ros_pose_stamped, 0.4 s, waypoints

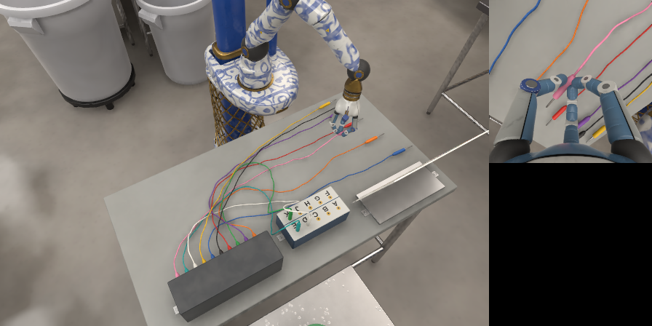R 492 131 960, 18 -20 -96, -97 -22 -14, 6, tips 0 -14 146, 7 7 143, -5 7 143. Base. Camera 1080 -561 2007, -51 24 -83, 47 88 -4
pose: {position: {x: 0.4921, y: 0.1309, z: 0.9599}, orientation: {x: 0.770, y: -0.623, z: 0.134, w: 0.019}}
gripper: {position: 0.0057}
thumb: {thumb_x: 0.0000, thumb_y: -0.0144, thumb_z: 0.1456}
index: {index_x: 0.0068, index_y: 0.0068, index_z: 0.1431}
middle: {middle_x: -0.0053, middle_y: 0.0067, middle_z: 0.1428}
base: {forward: 0.0000, left: 0.0000, turn_left: 0.000}

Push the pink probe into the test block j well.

pose: {position: {x: 0.5414, y: 0.0469, z: 1.0335}, orientation: {x: 0.781, y: -0.523, z: 0.317, w: 0.124}}
gripper: {position: 0.0063}
thumb: {thumb_x: 0.0000, thumb_y: 0.0086, thumb_z: 0.1317}
index: {index_x: -0.0052, index_y: -0.0112, index_z: 0.1311}
middle: {middle_x: 0.0047, middle_y: -0.0113, middle_z: 0.1318}
